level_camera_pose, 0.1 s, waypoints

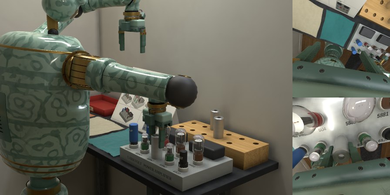R 38 511 1395, 0 100 1, 62 0 -78, 39. L -59 209 1705, 1 100 0, 73 0 -69, 110. Base. Camera 624, 0 24 97, 100 0 0
R509628599500600501562500422039 L485552676501600500573500431110 B500500500

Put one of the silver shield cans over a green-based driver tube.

R510630599501600501562500422031 L485552676500600500573500431110
